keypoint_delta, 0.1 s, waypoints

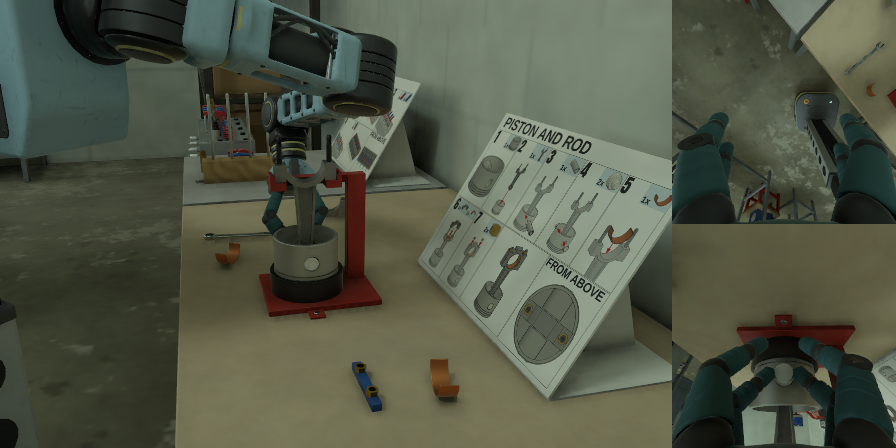R -66 350 946, 11 86 -50, 98 0 22, 31, tips 19 -24 132, 19 23 131, -19 18 130, -19 -18 130. L -518 -5 1216, 0 100 0, 85 0 -53, 112, tips 19 66 131, 19 -66 131, -19 -66 131, -19 66 131. Base. Camera 416, 0 33 95, 100 0 0

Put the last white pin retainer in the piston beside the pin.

R502500492497501501505501503i500500500m500496499r500504499 L500500500499500500499500500 B500500501
